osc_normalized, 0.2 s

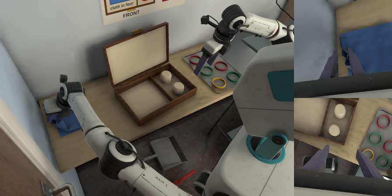R 406 -261 1013, 20 -2 -98, -8 -100 0, 82. L 769 283 864, 48 25 -84, -23 -89 -39, 30. Base. Camera 133 433 1652, 41 -49 -77, -75 -66 2

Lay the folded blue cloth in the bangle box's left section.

[0.000, 0.000, 0.000, 0.000, 0.000, 0.000, -0.28, -0.057, -0.101, 0.137, -0.028, 0.011, 0.000, 0.25, 0.000, 0.000, 0.000]
